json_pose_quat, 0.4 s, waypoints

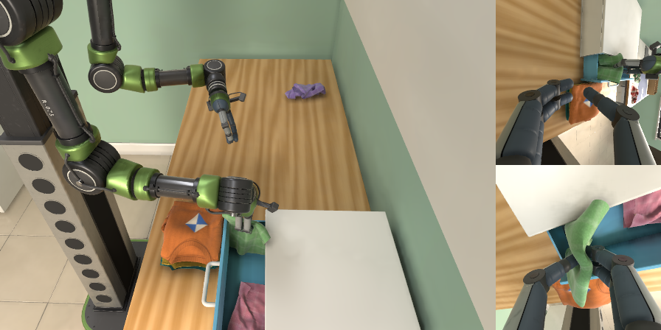R 470 -200 937, 2 11 -99, -25 -96 -11, 0, tips 0 -4 141, 12 8 144, -12 8 144. L 408 80 1016, 30 -62 -73, -7 -78 63, 15, tips 0 16 145, 12 -16 147, -12 -15 146. Base. Camera 503 -865 1765, -3 74 -67, 100 3 -1
{"right": {"position": [0.470, -0.200, 0.937], "rotation": [0.055, -0.990, 0.126, -0.001], "gripper": 0.000, "thumb": [0.000, -0.004, 0.141], "index": [0.012, 0.008, 0.144], "middle": [-0.012, 0.008, 0.144]}, "left": {"position": [0.408, 0.080, 1.016], "rotation": [0.334, 0.930, 0.019, 0.154], "gripper": 0.015, "thumb": [0.000, 0.016, 0.145], "index": [0.012, -0.016, 0.147], "middle": [-0.012, -0.015, 0.146]}, "base": [0.000, 0.000, 0.000]}

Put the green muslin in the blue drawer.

{"right": {"position": [0.480, -0.193, 0.931], "rotation": [0.118, -0.993, 0.015, -0.002], "thumb": [0.000, 0.009, 0.134], "index": [0.012, -0.005, 0.138], "middle": [-0.012, -0.005, 0.138]}, "left": {"position": [0.409, 0.080, 1.016], "thumb": [0.000, 0.016, 0.146], "index": [0.012, -0.016, 0.146]}}
